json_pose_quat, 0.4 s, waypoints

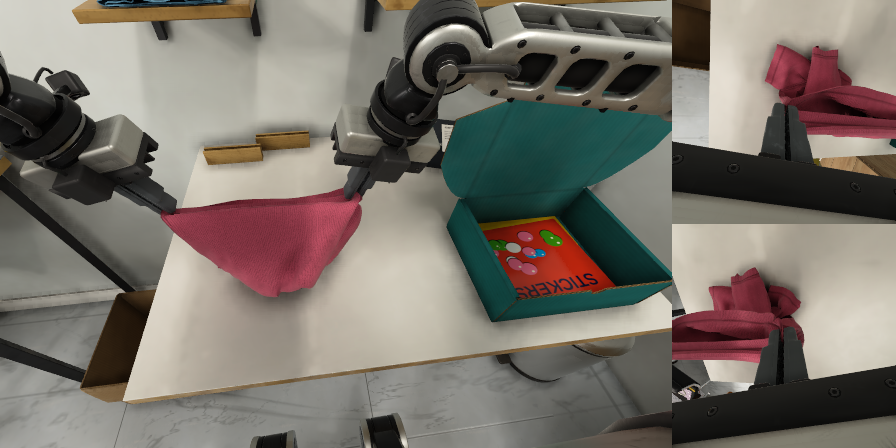R 411 -79 966, 21 27 -94, 4 -96 -27, 3. L 417 184 968, 19 -27 -94, -8 -96 26, 2. Base. Head -8 50. Camera 116 -11 1248, 64 -9 -77, -14 -99 0
{"right": {"position": [0.411, -0.079, 0.966], "rotation": [0.135, -0.985, -0.004, -0.106], "gripper": 0.003}, "left": {"position": [0.417, 0.184, 0.968], "rotation": [0.135, 0.985, -0.025, 0.100], "gripper": 0.002}, "base": [0.000, 0.000, 0.000], "head": [-0.139, 0.874]}

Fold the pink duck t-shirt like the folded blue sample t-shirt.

{"right": {"position": [0.411, -0.080, 0.979], "rotation": [0.132, -0.984, -0.006, -0.121], "gripper": 0.000}, "left": {"position": [0.416, 0.185, 0.980], "rotation": [0.132, 0.984, -0.024, 0.117], "gripper": 0.000}, "head": [-0.135, 0.872]}
